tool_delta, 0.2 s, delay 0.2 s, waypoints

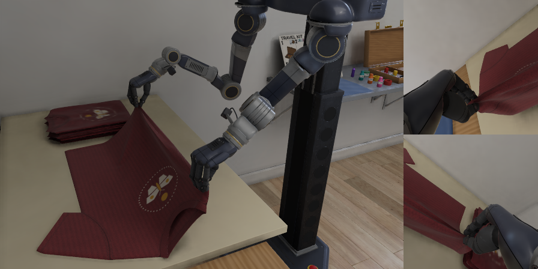R -257 540 1347, -20 98 -9, -89 -22 -40, 1, tips 15 34 125, 21 50 125, 5 52 127, -13 47 121, -28 49 110. L -5 542 794, -20 97 -9, 88 22 41, 0, tips 16 -32 124, 22 -47 125, 4 -47 125, -12 -47 122, -28 -48 110. Base. Camera 1505, 0 45 89, 100 0 0

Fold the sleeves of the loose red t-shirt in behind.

R503463522500500500499t504534484i498482491m500489494r500501500l500500500 L496537522502500500500t502471488i497517491m501507496r500499500l500500500 B500500500
